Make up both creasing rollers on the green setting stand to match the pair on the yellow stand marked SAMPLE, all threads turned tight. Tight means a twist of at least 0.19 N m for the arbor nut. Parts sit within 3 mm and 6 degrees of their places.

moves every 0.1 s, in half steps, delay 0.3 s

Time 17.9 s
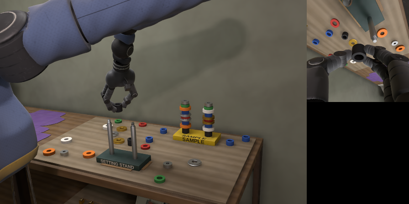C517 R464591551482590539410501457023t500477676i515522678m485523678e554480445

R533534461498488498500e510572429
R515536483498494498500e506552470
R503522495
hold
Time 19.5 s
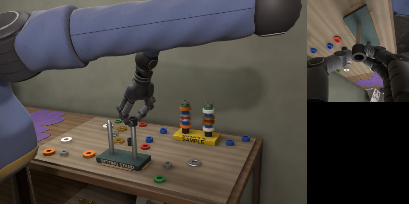C517 R477603537476590535417500445023t500477676i515522678m485522678e558504420

R499596496t500518494i500485495m500485495
R499596496t500515494i500487495m500486495e503528514
R499588496t500513495i500488496m500488496e502528518
R499562496t500512496i500490497m500489497e503536504
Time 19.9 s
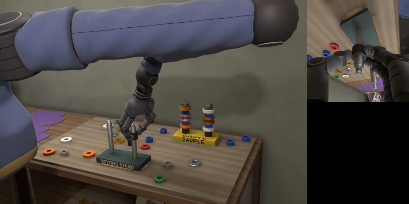C517 R476621538476591535417500444023t500477676i515522678m485523678e559511425

R499538496t500508498i500492498m500492498e502538489
R501516496t500503499i500497499m500497499
R501506496t500499500i500501500m500501500
R500500498t500498500i500502500m500502500
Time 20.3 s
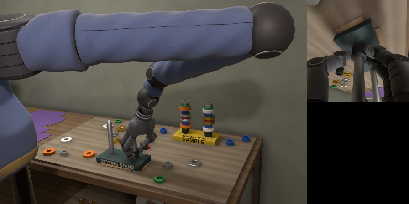C517 R476636538476590535417500444024t500477676i515522678m485523678e560517428

Rt500498500i500503500m500502500
hold
hold
R498472498t500497499i500505500m500503499
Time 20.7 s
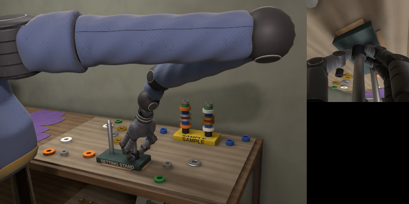C517 R477637537476590536417500445028t500474676i515524677m485526678e560518427

R498440498t500493500i500510501m500507499
R496412499i500507500
R496394499m500503500e495470474
R496388501i500501500e495466476
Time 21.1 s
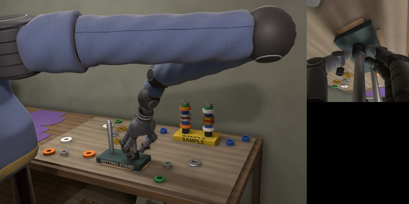C517 R477631537476590536417500445036t500471676i515529678m485529678e559516425

R496386503e495466476
R495388507t500499500
R494398513
R491432538
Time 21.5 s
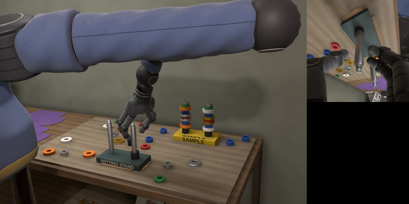C517 R477608537476590536417500445043t500467676i515533678m485532678e559509420

R487472566
R483512587e500472594
R482540593
R485556587
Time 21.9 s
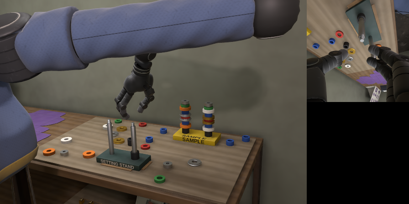C517 R475594545476590536417500445044t500466676i515533678m485532678e559502428

R485564580
R485570576
R486574572502500498500e488524586
R487580568e486528582
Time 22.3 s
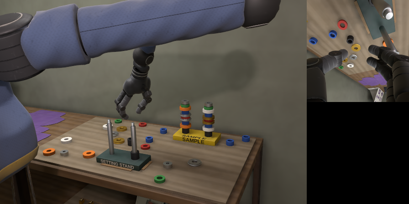C517 R472606565476591535417499444044t500466676i515533678m485532678e557501452

R488584564e486538572
R490574545e491542547
R495560525e494536530
R498532509
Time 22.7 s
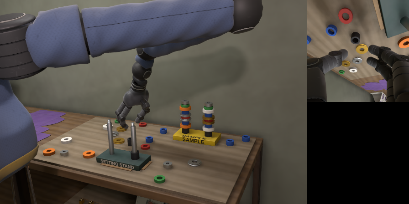C517 R469623580476591534417499444044t500466676i515533678m485532678e554507471

hold
hold
hold
R496522501
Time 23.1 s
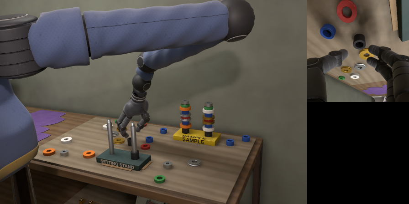C517 R469632584477591535417500444044t500466676i515533678m485532678e553511476

R494546501t500503500i500496500m500497500
R494550499t500511500i500489500m500489500
R498536498t500505500i500497500m500497500
R497518496t500505499i500496499m500496499
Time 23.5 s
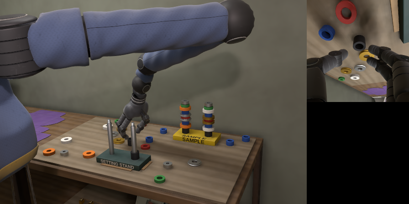C517 R468637584477591535417500444043t500467676i515532678m485532678e552514478

Rt500502500i500497500m500497500
Rt500504501
Rt500498501i500496501m500502501
Rt500502500i500499500m500499500
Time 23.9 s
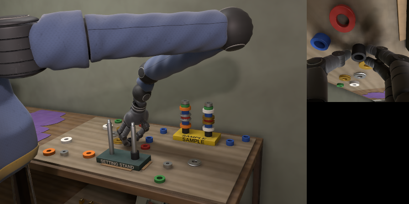C517 R468642584477591535417500444029t500474676i515525677m485526677e552518478

R498498500t500511496i500493498m500492498
Rt500517493i500489496m500487496
Rt500513495i500491497m500490497
Rt500513495i500490496m500488496
Ri500489496m500487496
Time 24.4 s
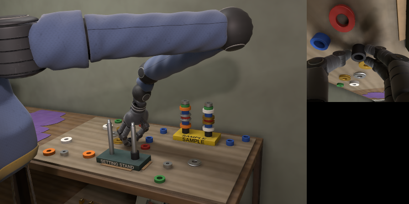C517 R468642584477591535417500444025t500476676i515523678m485525678e552518478

Rt500514495
hold
R498494498i500489496m500486495
R498470498500496500500t500515494i500488496e501482496
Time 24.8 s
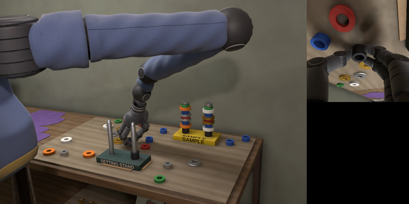C517 R468642584477591535417500444024t500477676i515522677m485525678e552518478

R495440497500488500500e502466489
R493412493500470500500t500517493i500487495m500485495e504450481
R491396484500452500500t500518493i500486495m500484495
R487386476500440500500t500519492m500483494
R481396465498432500500e496442489
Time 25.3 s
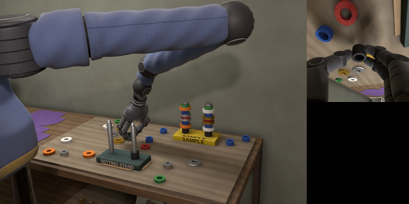C517 R468632583473591533424500436024t500477676i515522677m485524678e553511476

R473400456498426500500i500485495e491436498
R467406447498424500500e489436504
R461414436498424500500e486438511
R457426427498430500500e484446513
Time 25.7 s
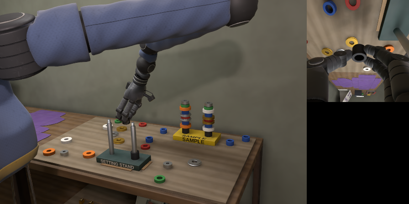C517 R464609576461591517463501407023t500477675i515522677m485524678e552497472

R454444421498438500500e484454513
R454466419496446501500e487466515
R466500441496462501500e491490518
R479524467498476500500e496506519
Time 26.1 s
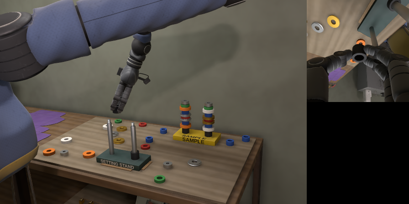C517 R456594560459591496513502401023t500477675i515522677m485524678e549485473

R491522485
R497506495
R497498496498500500500
hold
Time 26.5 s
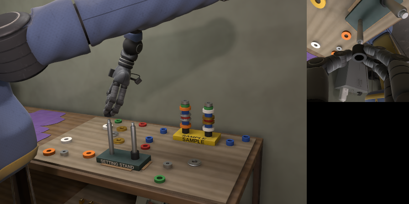C517 R451596551460591487532501405023t500477675i515522677m485524678e548484477

hold
R498510500
R502524502
R502532502
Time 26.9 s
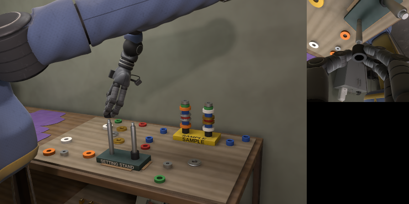C517 R451596551460591486532500405023t500477675i515522677m485524678e548484477

R498536500
R496548499
R496564499e500532518
R498584500e500540522
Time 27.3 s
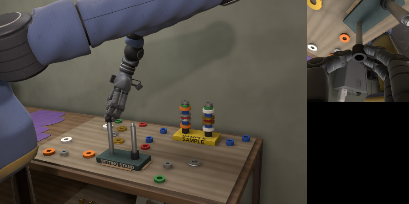C517 R452603551460590486533500405023t500477675i515522677m485524678e548488479

R500596500t500517493i500487495m500484494e502552522
R500596500t500516494i500488496m500485495e500556522
R500586498t500514495i500489497m500486496e500550518
R500564498i500490497m500487496
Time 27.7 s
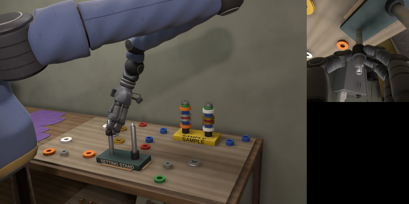C517 R451621551460590486533500405023t500477675i515522677m485524678e548496485

R500538498t500510497i500493498m500490497
R500516498t500504499i500497499m500497499
R500506498t500499500i500501500m500501500
Rt500498500i500502500m500502500
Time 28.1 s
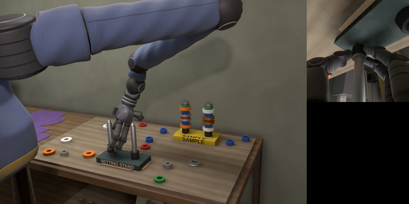C517 R452635551460590486533500405024t500477676i515522677m485524678e547504488

R498498500i500502500
hold
hold
hold
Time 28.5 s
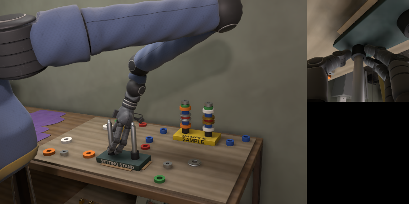C517 R452637551460590486532500405028t500474676i515523677m485527678e547505488

R498470498t500497500i500503500m500503500
R498440498t500488500i500513500m500512500
R496412499t500485500i500515500m500513500e505452475
R496396501e503442473
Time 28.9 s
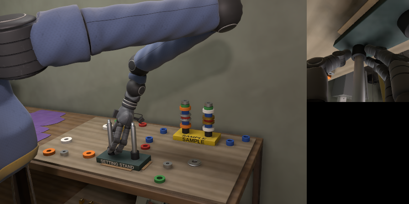C517 R452634551460590486532500405030t500474676i515525677m485527678e548504488

R496388501i500506500e500442471
R496388503e500448471
R497394505e497450476
R495408515500500498500e490452492
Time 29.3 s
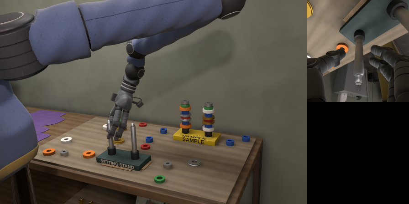C517 R452613551460591487532501405058t500459676i515539678m485540678e548492482

R487434547501502494500
R479464580500504492500
R475494599500504490500
R474512605504506489500e451490593
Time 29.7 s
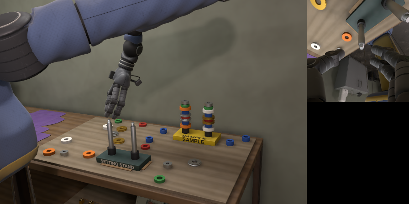C517 R451594556462592488531501405059t500459676i515540678m485540678e546482481

R473526601506506487500
R475530599505506485500
R475534599505508485500
R475538599507508484500e437512592
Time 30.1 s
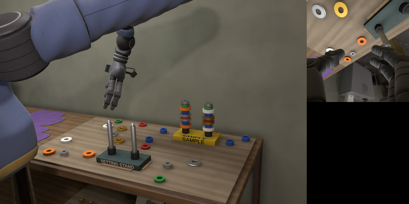C517 R446596578469595490528499404059t500459676i515540678m485540678e535479502

R476544596507508482500e432510589
R476544596507508482500e428514588
R476548594507508482500e425524586
R477550592505508483500e423528583
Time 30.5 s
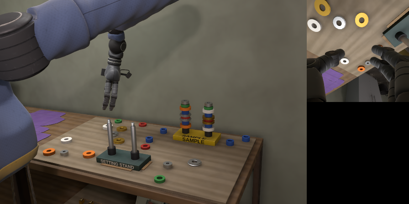C517 R441605600479598494522499403059t500459676i515540678m485540678e520480522

R479554592505508485500e420534579
R479556590505508485500
R478560586505506485500
R481564581506506487500
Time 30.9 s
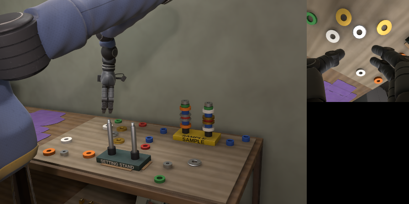C517 R436616621490599497517499401059t500459676i515540678m485540678e503485540

R486560562504504491500
R491552538505502493500
R495532515
hold
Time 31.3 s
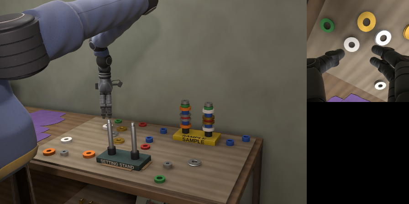C517 R433629638498600499513499401059t500459676i515540678m485540678e486495554

R500498498
hold
R498504498
R496524499
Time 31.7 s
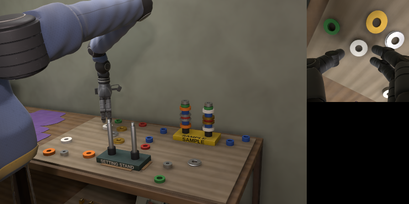C517 R432633641500600500512500401059t500459676i515540678m485540678e483497556

R495544497t500504500i500496500m500496500
R495548497500500498500i500491500m500495500
R498538498t500505500i500496500m500495500
R498520498t500505500i500496500m500495500e487516509
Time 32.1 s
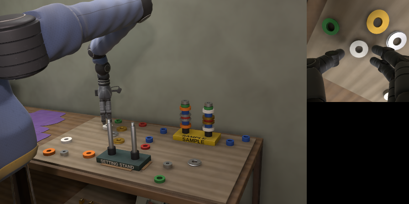C517 R432639640500600500512500401058t500459676i515539678m485540678e483501557

Rt500505500i500496500m500495500
Rt500501500i500501500m500499500
Rt500507498i500495499m500494498
Rt500515496i500489498m500488497
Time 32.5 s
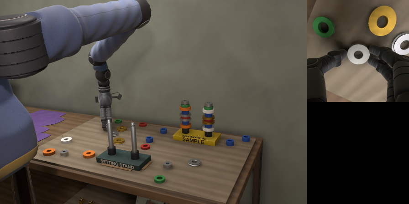C517 R432644641500600500512500401046t500465676i515533678m485534678e481504558

R498500500t500522493i500483496m500483496
hold
Rt500522493i500483496m500483496
Rt500521494
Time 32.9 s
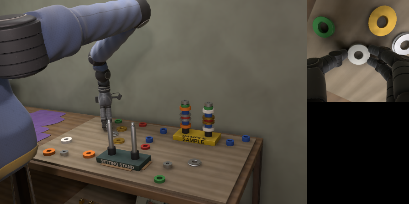C517 R432644641500600500512500401041t500468676i515531677m485532677e481504558

Rt500520494i500484496m500484496
R498494498
R499474496
R502446489t500519494i500485496m500485496
R510426467
R519422443500502500500
R526424426
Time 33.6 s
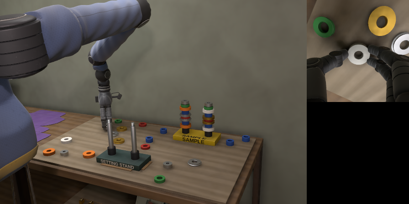C517 R432641640500600500512500401041t500468676i515531678m485531678e483500556

R532432416
R534442414e561456445
R532448414496502501500e558460444
R532450412e559464439
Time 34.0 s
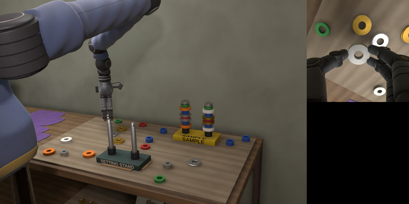C517 R437625627501600501511501401041t500468676i515531678m485531678e497488545

R535452408e561468435
R536456405498502500500e562474431
R535458408e557474430
R534460406496502501500e557476426
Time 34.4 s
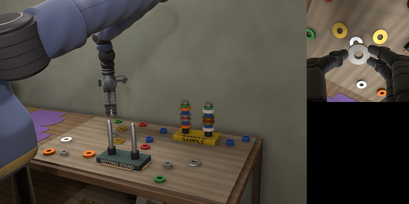C517 R446614608501600501511501401041t500468676i515531678m485531678e511479531

R536462403e554482424
R536464403e555482418
R536466403498502500500e551484417
R536468403
